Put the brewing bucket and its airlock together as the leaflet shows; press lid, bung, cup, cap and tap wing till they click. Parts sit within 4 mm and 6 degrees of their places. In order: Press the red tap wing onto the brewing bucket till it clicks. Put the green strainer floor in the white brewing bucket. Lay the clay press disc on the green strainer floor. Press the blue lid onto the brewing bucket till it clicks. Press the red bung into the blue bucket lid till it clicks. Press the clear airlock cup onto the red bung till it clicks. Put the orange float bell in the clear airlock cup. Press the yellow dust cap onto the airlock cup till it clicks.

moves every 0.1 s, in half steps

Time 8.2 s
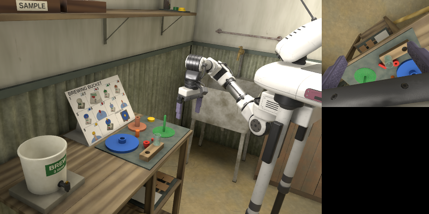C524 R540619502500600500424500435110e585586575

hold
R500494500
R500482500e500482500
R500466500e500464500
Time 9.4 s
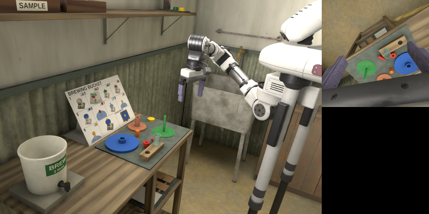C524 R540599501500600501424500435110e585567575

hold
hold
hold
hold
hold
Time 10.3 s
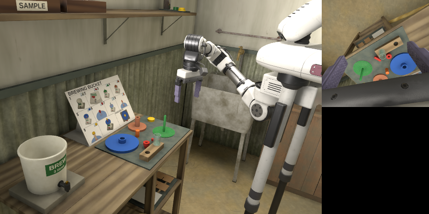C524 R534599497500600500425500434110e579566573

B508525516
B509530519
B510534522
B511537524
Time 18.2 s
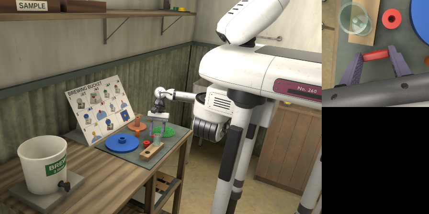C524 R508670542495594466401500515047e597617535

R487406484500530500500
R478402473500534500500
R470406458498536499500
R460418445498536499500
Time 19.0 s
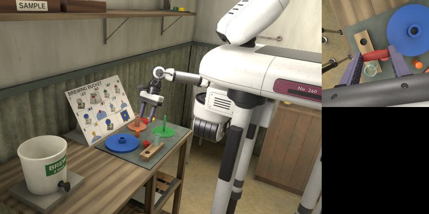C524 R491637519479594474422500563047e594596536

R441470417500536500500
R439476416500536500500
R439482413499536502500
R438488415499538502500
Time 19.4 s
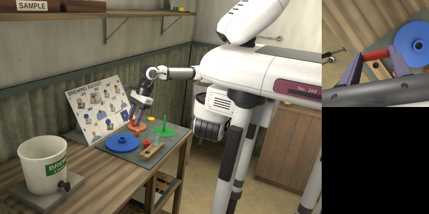C524 R478633501472594480442500581047e582583538

R438494415500538500500e414448508
R438498415500536500500e399468511
R439502413499536502500e386494514
R439504413499536502500e373506511
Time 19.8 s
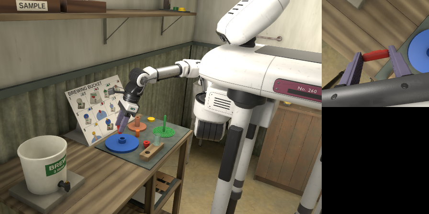C524 R465632482468594488465500594047e561576540

R439508416500536500500e364506501
R439512416500538500500e358502486
R440514414500538500500e355512477
R442518415500536500500e359506462
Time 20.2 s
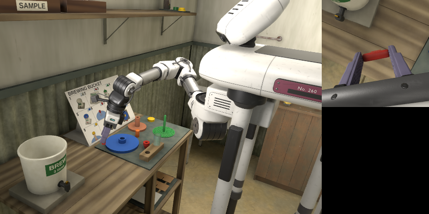C524 R452635463466594498492500600047e531577537

R441522417500536500500e361514450
R441526417500538500500e369508437
R444532417500538500500e381502425
R447538419500536500500
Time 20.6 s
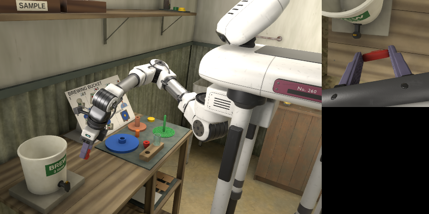C524 R439641446467594507519499598047e502578524

R449544423499534502500
R457552438499532502500
R469556455500528500500
R485552478500516500500
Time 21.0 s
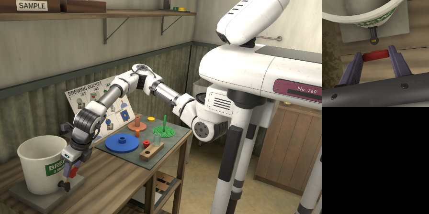C524 R431651434469594513539500592047e485581508

R495542493
R500524500
hold
hold
hold
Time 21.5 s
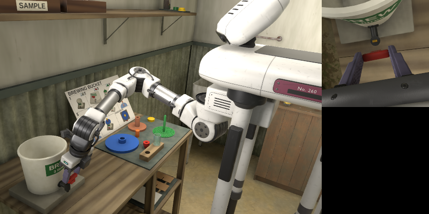C524 R431657433469594514541500591047e483584507

hold
hold
R502498501
hold
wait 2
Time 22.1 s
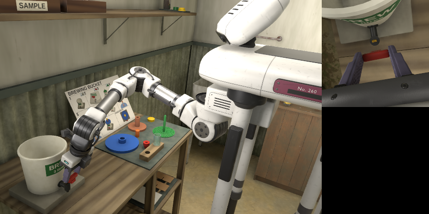C524 R431656433469594514541500591047e483584507

R487502507500504500500
R474504513500506500500
R472508513500506500500
R477510510
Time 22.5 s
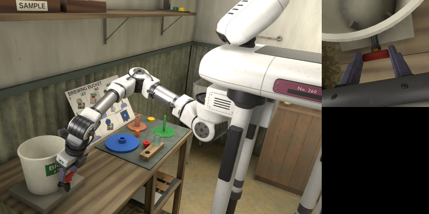C524 R427657435470594515544500590047e483585506

R485512506500502500500
R495514503
R499510502
hold
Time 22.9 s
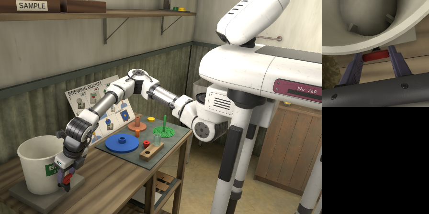C524 R425660436470594515544500590047e482586506

hold
R497512500
R497526500
R496530502500500500500
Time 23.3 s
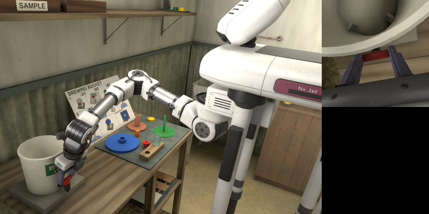C524 R425661436470594515544500590047e482588506

R495534503498500499500
R495536503
hold
R495536503
hold
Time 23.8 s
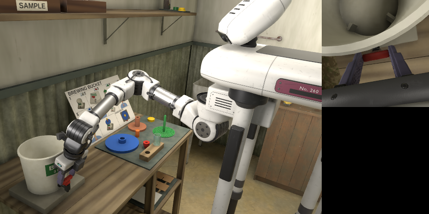C524 R425662436469594515544500590047e482588506

R495534503
R496526502
R496514502500500500500
R497506500
R498498499
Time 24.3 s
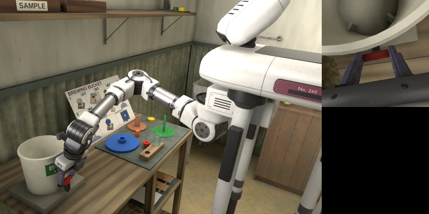C524 R425662436469594515544500590047e482588506

hold
hold
R498496499500500500519
hold
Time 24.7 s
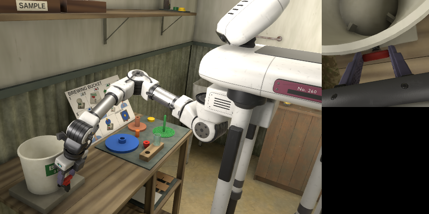C524 R425662436469594515544500590047e482587506

hold
hold
hold
hold
R507482498
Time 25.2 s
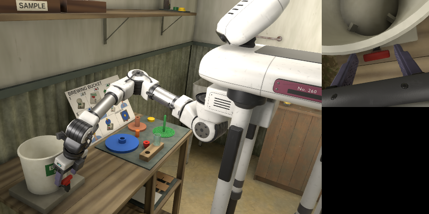C524 R425661436469594515544500590066e482587506

R517462501500496500500
R534452522500488497500
R548452546498480496500
R556458568497476495500
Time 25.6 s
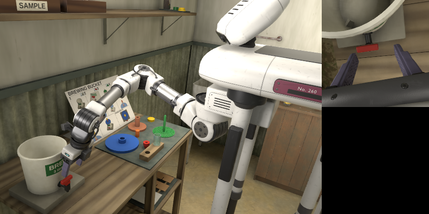C524 R430653439470594513539500592066e489582513

R560466579498474493500
R560472581498472493500
R561476584498472493472
R561480587498472493500
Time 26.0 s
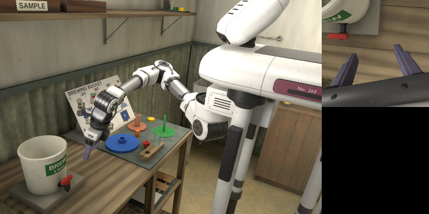C524 R444645458472596505517500598066e511581530

R561482587501472493500
R560482586501474493500
R558484587501474493500
R560486589501472493500
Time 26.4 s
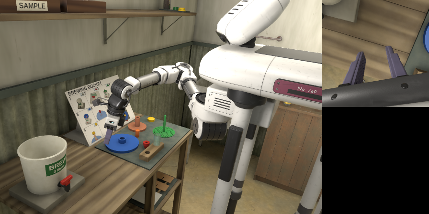C524 R457641477476597499497500600038e535584541

R560488589501472493500e609534523
R559488590501472493500
R559488590502472494500
R559490590502472494500
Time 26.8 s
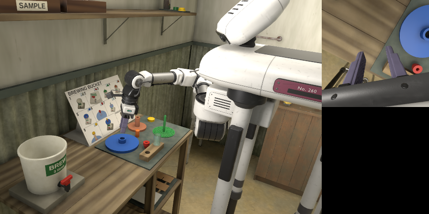C524 R469639494481598496479500598038e559591544

R559490590502472494500
R557492592502472494500
R557494592503474492500
R559494593505474494500
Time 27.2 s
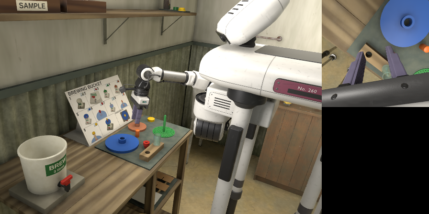C524 R483637516487599494458500591038e576596542

R559494593504472495500
R559496593504472495500
R557498592505472494500
R557500592505472494500e542480480
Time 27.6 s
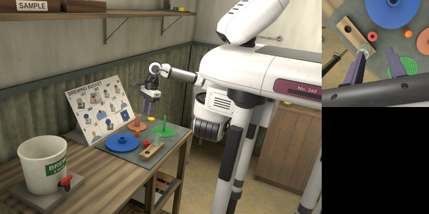C524 R496636536492599494440500580038e588599539

R559502593507472495500e540476478
R558502595507472495500e535486482
R556506593505472497500e527478483
R556510593505472497500e522478485
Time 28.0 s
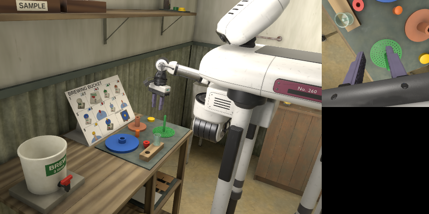C524 R508636556497600496425500566038e596594535

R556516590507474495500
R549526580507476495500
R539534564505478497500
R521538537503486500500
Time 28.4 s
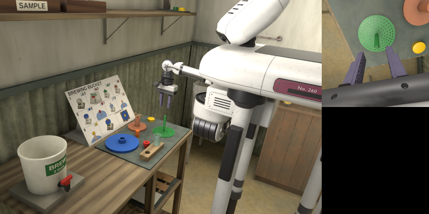C524 R519641573500600499414500551038e598596533

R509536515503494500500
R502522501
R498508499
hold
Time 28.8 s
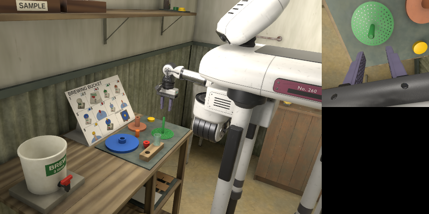C524 R520646575500600500413500549038e599598533

hold
hold
R492506478
R487516459
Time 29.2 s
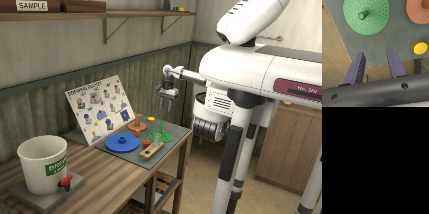C524 R520646575500600500413500549038e599598533

R487536462
R493556477
R496568489
R498570496500500500462
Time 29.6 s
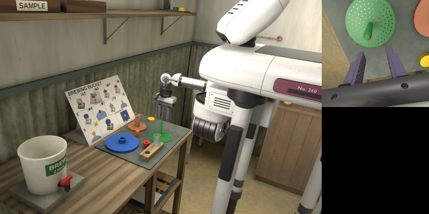C524 R517656568500600500413500549038e600603533

R498554499
R500534500
R500516500
hold
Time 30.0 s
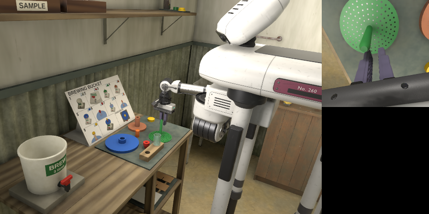C524 R517666568500600501413500549005e600607533

hold
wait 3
R500500500500500500540
R500500500500500500540
R500500500500500500540
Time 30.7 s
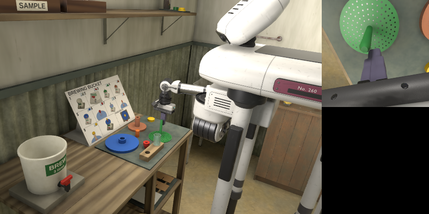C524 R517666567500600501413500549000e600607533

R500500500500500500540
R500500500500500500533
hold
hold
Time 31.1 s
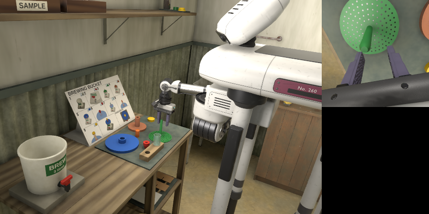C524 R517666567500600501413500549042e600607533

hold
R499500494
R494500485
R492500478
R490500474
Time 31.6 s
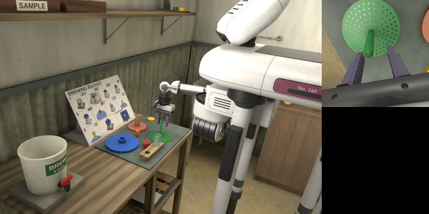C524 R516666565500600501413500549042e601607533

R493500474
R493500477
R494502485
hold
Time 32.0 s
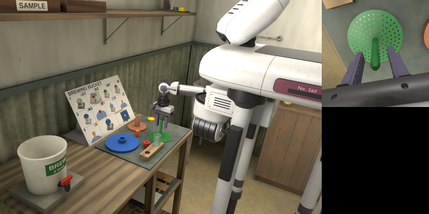C524 R515666560500600501413500549042e601607533

R500500497
R501500498499500502460
R500500500499500502460
R499500502500500500460
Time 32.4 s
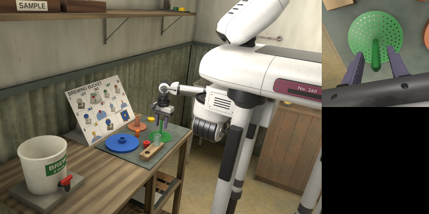C524 R515666560500600500413499549042e601608533

hold
R500500500500500500460
hold
hold
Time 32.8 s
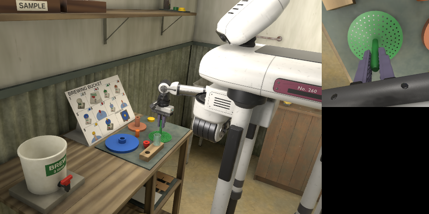C524 R515666560500600500413500549013e601607533

hold
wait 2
R500476500
R497448498
R490422490
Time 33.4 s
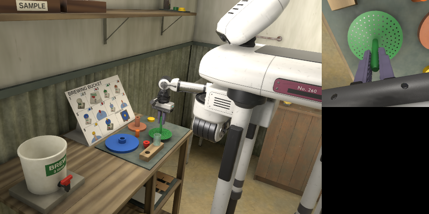C524 R514659559500600500413500549013e601605533

R481408479e485456506
R469406468e474454510
R457412458e463456514
R449420449
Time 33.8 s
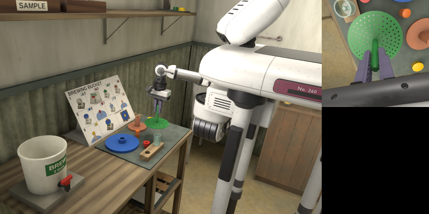C524 R507639552500600500413499549013e596595535

R444428445498500499500
R441436440
R436442436
R433448434
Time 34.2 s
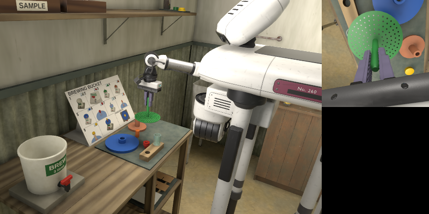C524 R493626538500600500413500549013e584586538

R433452434
R431454432
R430458431
R428462430
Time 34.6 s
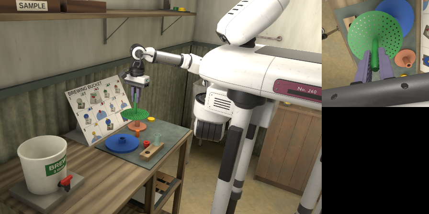C524 R478616524500600500413500549013e567577539

R426464429
R428468427
R428470427
R426472429500500500500
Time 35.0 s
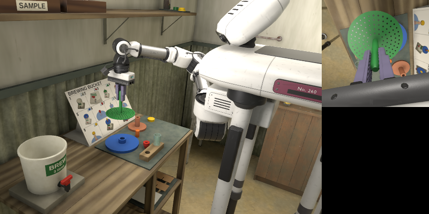C524 R463609508500600500413500549013e549569537

R426474426e403486481
R425478425e398500480
R423480426e402498473
R426482426
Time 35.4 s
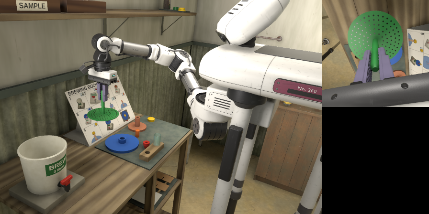C524 R446605492500600500413500549013e527567532

R426484426
R425488425
R422490425
R423492423
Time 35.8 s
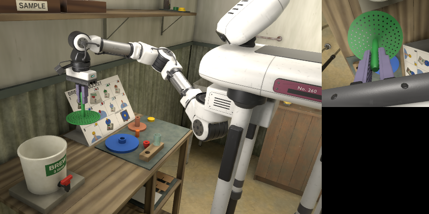C524 R432602477501600500413501549013e508565521

R425496425
R425500425
R423506426
R423516426
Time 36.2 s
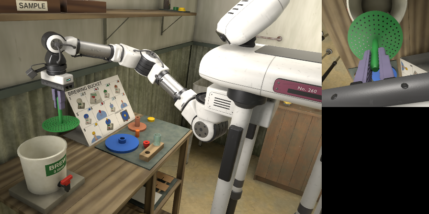C524 R414602459501600500413501549013e491565505

R426526429
R441542443
R457554461
R477554481
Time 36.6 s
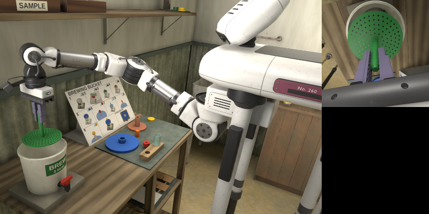C524 R403612448500600500413500549013e480571492

R494544495
R500524500
hold
R500500500
hold
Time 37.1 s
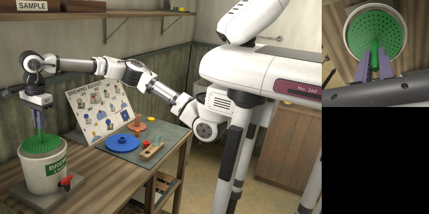C524 R402616447500600500413500549013e479574492

R502504501
R503524502
R503548502
R502574501
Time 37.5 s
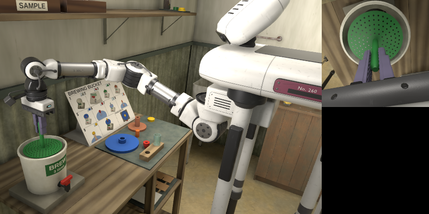C524 R403623448500600500413500549013e479576494

R500590500
R500596500
R502592501
R500574500
